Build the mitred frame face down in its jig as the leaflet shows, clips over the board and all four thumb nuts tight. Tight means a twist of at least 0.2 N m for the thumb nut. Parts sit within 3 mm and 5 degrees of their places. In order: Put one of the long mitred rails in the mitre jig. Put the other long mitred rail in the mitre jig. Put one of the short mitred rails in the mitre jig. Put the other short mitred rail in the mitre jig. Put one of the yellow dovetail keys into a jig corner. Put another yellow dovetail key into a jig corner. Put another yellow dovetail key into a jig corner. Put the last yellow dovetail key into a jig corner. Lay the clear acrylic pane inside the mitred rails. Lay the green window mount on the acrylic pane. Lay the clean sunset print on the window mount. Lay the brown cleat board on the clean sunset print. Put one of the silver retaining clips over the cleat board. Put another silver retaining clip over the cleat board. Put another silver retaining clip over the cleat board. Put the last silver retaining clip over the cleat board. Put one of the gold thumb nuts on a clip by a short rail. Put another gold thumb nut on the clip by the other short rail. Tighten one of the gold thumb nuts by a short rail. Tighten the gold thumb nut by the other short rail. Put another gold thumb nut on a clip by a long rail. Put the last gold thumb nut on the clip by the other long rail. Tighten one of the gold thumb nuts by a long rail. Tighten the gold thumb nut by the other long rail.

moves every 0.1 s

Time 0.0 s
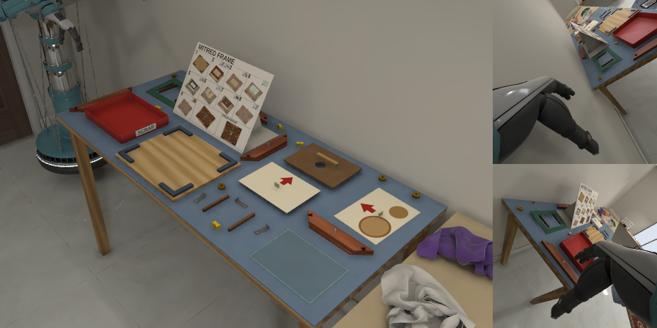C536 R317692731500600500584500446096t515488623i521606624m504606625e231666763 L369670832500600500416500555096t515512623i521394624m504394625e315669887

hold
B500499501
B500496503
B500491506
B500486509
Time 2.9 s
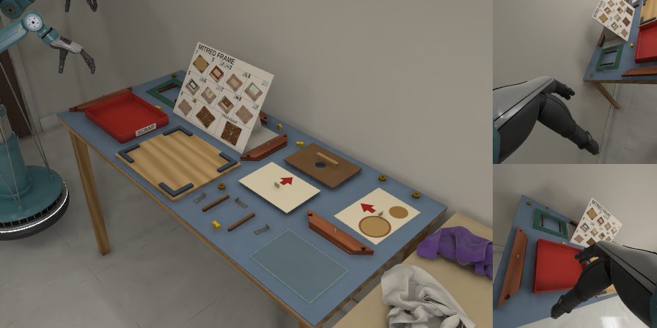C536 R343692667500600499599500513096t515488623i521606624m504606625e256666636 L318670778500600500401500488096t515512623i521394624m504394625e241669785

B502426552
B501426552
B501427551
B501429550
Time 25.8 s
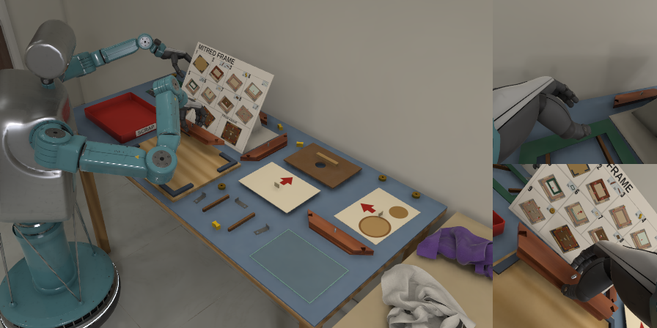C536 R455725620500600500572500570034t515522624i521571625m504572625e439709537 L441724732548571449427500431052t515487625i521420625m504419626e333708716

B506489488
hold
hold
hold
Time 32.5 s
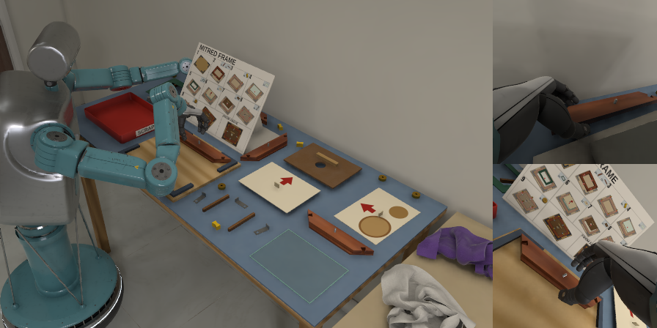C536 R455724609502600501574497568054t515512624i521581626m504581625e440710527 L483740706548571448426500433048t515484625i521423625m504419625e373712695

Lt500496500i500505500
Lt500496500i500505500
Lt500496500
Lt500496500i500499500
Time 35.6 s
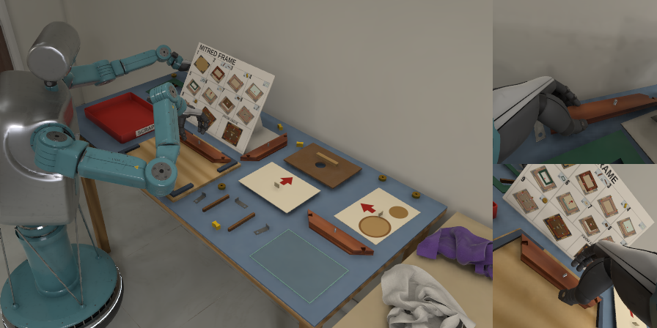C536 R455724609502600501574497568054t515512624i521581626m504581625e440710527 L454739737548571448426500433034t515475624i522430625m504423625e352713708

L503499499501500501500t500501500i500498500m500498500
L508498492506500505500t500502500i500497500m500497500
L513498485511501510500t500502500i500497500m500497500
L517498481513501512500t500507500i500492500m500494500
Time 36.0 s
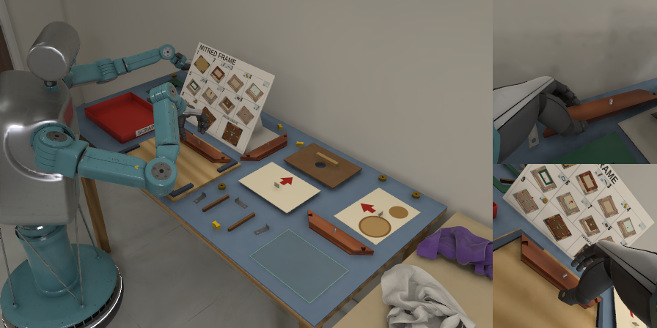C536 R455724609502600501574497568054t515512624i521581626m504581625e440710527 L458739733540580455425500433039t515477624i522427625m504419625e354711708

R500500500 L518498480514501512500t500511500i500489500m500493500
L517498480514501512500t500510500i499490500m500496500
L517498480514501512500t501507500i499495500m500499500
L517499481513501512500m500503500
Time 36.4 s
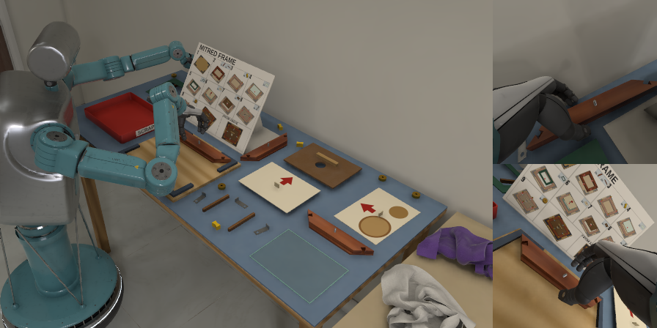C536 R454724609502600501574497568054t515512624i521581626m504581625e440710527 L464739726525593472424500435057t515488624i521417625m504414625e363706704

L515499483512501511500e524485487
L509499489508501507500
hold
hold
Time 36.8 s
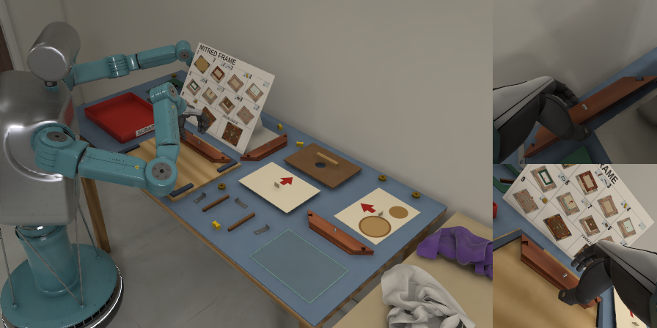C536 R455724609502600501574497568054t515512624i521581626m504581625e440710527 L467739722517597480424500435057t515489624i521417625m504417625e370702700

hold
L501500500
hold
hold
L501501500t500494500i500506500m500506500
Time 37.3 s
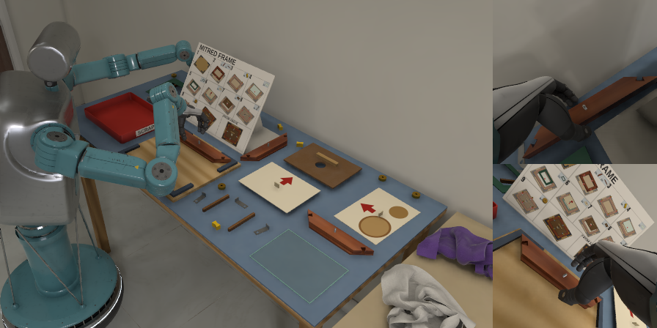C536 R455724609502600501574497568054t515512624i521581626m504581625e440710527 L468739722517597480424500435057t515489624i521417625m504417625e370702700

L502502500500501500500m500505500
L502502500m500505500
L501501500t500496500i500504500m500505500
Lt500497500i500504500m500505500
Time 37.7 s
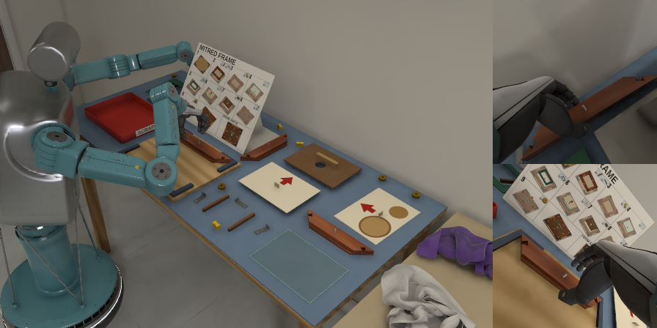C536 R455724609502600501574497568054t515512624i521581626m504581625e440710527 L468739722516597480423500436043t516482624i521424625m504424625e371702700

Lt500497500i500504500m500505500
Lt500497500i500504500m500501500
Lt500497500i500504500
Lt500501500i500504500
Lt500496500i500502500m500502500
Lt501485497i500508498m500506498
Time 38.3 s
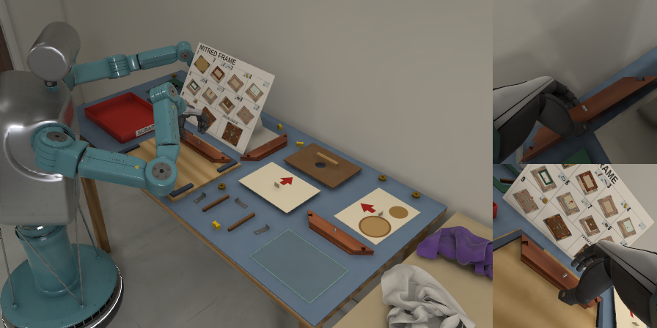C536 R455724609502600501574497568054t515512624i521581626m504581625e440710527 L468739722516597480423500436038t516480624i521428625m504426626e371702700

Lt502474493i500514496m500509497
Lt502472492i500516496m500511497
Lt502472492i500517496m500512497
Lm500513496
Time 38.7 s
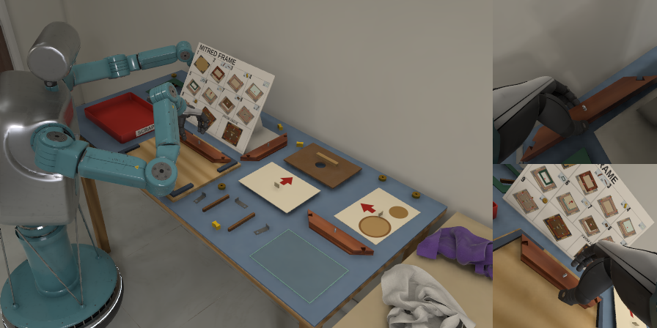C536 R455724609502600501574497568054t515512624i521581626m504581625e440710527 L468739722517597480423500436035t516478624i521429625m504426626e371702700

R503500491500489500500 L500500500
R507501476500471501500 L500498500499500501500
R512500463500457501500 L499496501498500502500
R514500458500450500500 L498494503497500503500
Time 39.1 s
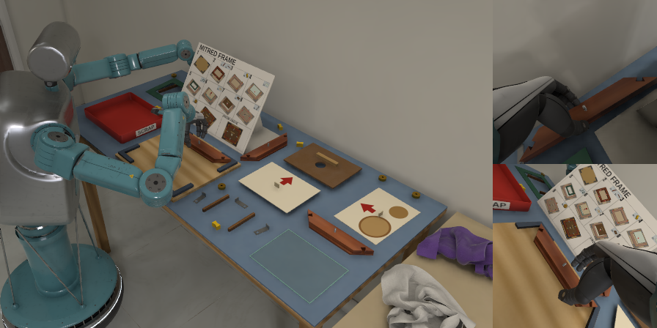C536 R458724598501600501538499593054t515512624i521581626m504581625e438711515 L468738723515596478423497436035t516478624i522430625m504426626e372701699

R514499458500448500500 L491492510
R513499458500448500500 L483489518
R513499458500449500500 L475486525
R513500458499449500500 L471486529500499500500i499509497m501517495
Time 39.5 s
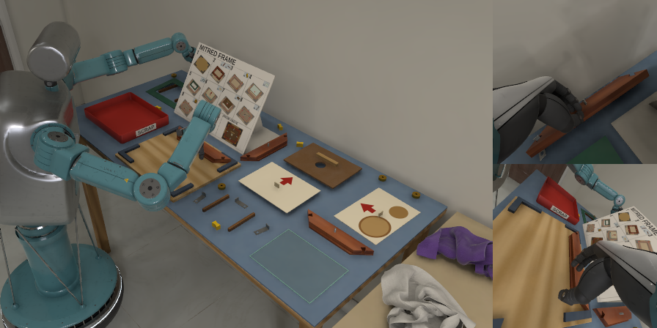C536 R463724581500600501466499594054t515512624i521581626m504581625e437709508 L460733730514596477423496436001t517456618i521445621m504437622e368699702

R512500462499451500500e508481513 L467487532t500490497i500504499m500509499
R510499467499457500500e508473510 L464487534500498500500t500493498i500506499m500504500
R507499476499470500500e506476506 L462487536501498499500t498515506i500491504m500495504
R504499487499485500500 L462487537501498499500t498510505i500496503m500499503
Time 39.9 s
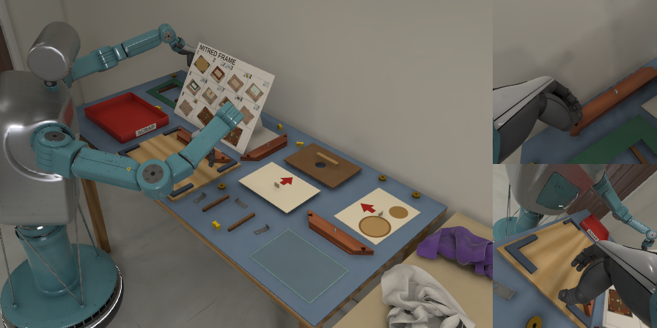C536 R467724569500600501423499564054t515512624i521581626m504581625e440701512 L445728745515596479425497434004t516460621i521441624m504440624e356698709

L460488531501498499500t499507505i500498503
L456488521501498499500t500499502m500504501
L454490505t500496501i500505500m500505500
L457493487t500495500i500507500m500505500e447497511
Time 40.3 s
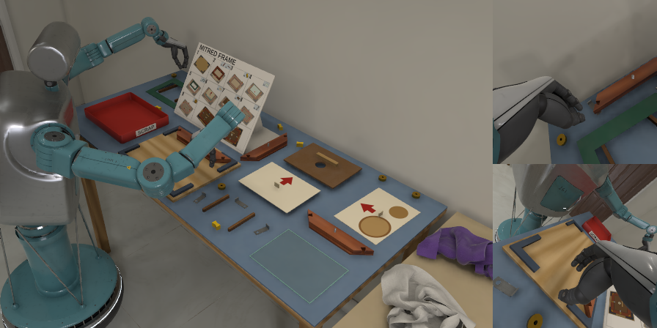C536 R467724568500600500422499563054t515512624i521581626m504581625e440700512 L427723751517597481427499432003t515462625i521443626m504444625e340698715

L468485481t500495500i500506500m500506500
L484467488t500496500i500506500m500505500
L497448497t501488496i499508497m500504498
L502438499499502501500t502478490i499515493m500506496
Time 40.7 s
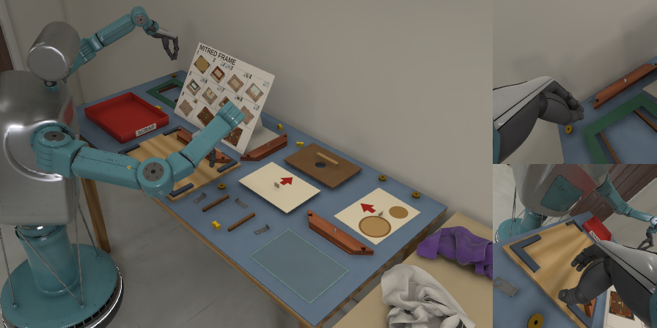C536 R467724568500600500422500563054t515512624i521581626m504581625e440700512 L421708747517597480426499432000t515457624i521448626m504449625e332693717

L501433500500503500500t503471486i498519490m500508495
L500433499500503500500t504473487
L500433498500503500500t504475488i496517492
L501433496501503500500
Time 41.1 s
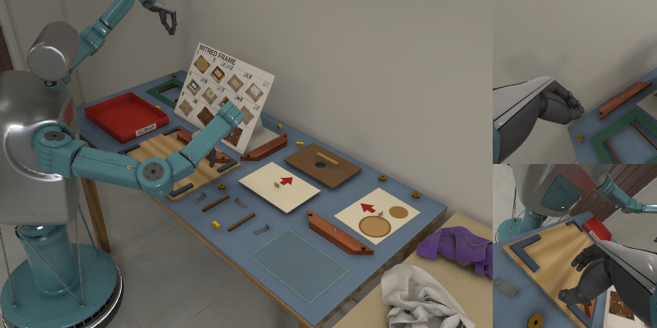C536 R467724568500600500422500563054t515512624i521581626m504581625e440700512 L421680746516596479423499436000t513452623i522449625m503450624e345681714

L502437487501504500500i497518491
L502443473501504500500i497518491e516459482
L502459472t505478489
R500500500 L501480484500501500500
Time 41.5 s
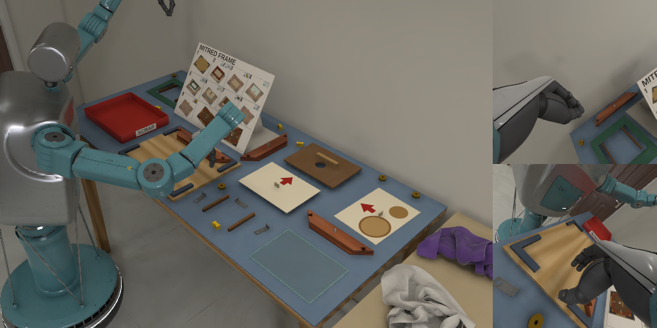C536 R467724568500600500422499563054t515512624i521581626m504581625e440700512 L422659737515597479421500439000t513452623i522450625m503450624e352665707

hold
hold
hold
hold
hold
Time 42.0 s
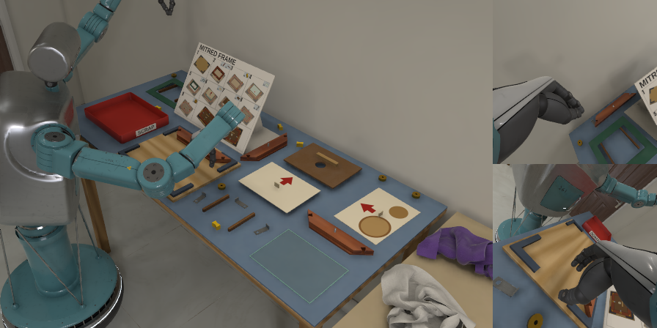C536 R467724568500600500422500563054t515512624i521581626m504581625e440700512 L422659737515596479420499439000t513452623i522449625m503450624e353664706

L503495475500501500500
L505490448500503500500
L506491434501503500500
Re499500500 L506497433500503500500e499502501
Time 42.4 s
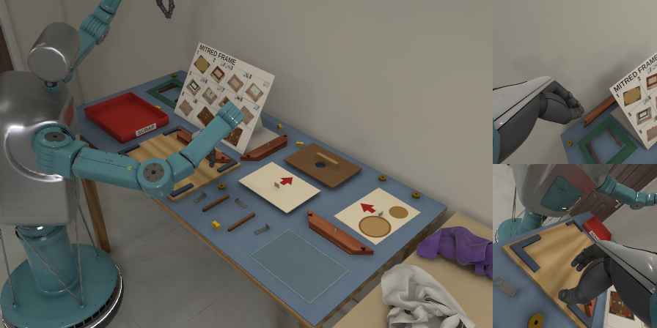C536 R467724568500600500422500563054t515512624i521581626m504581625e440700512 L424656716515597479419500442000t513452623i522450625m503450624e353667707

L506500433500503500500e496494500
L505500432499504500500e499490497
L506500431499504500500e505487493
L507501432499503501500e507485490
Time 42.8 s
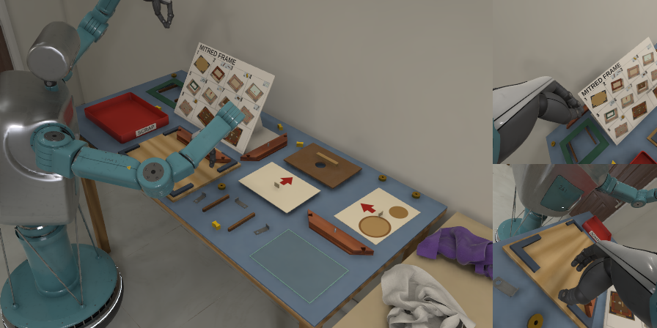C536 R467724568500600500422499563054t515512624i521581626m504581625e440700512 L426656689514597479416500446000t513452623i522450625m503450624e353664706

L506500433499503500500e512484487
L506500432499503500500e514480483
L507500433499503500500e515479480
L506500433500503500500e520481476
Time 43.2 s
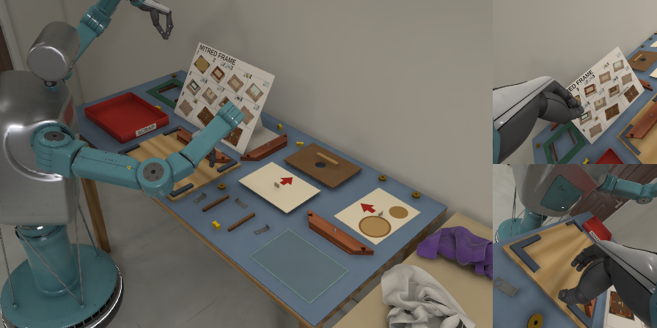C536 R467724568500600500422500563054t515512624i521581626m504581625e440700512 L429656661513597478414500449000t513452623i522450625m503450624e358656699

L506500433500504500500e524483472
L506500433
L506501433499503500500
L506505434499504500500
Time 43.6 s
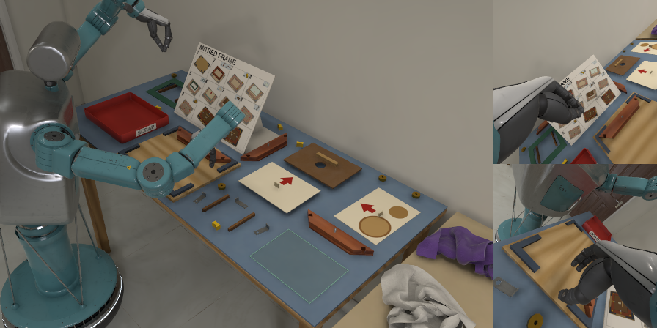C536 R467724568500600500422500563054t515512624i521581626m504581625e440700512 L432657633512597477412500453000t513452623i522450625m503450624e369649686

L506516438500504500500
L505529445500504499500e520501474
L504545460499504499500e517512489
L503557476499504500500e516522500
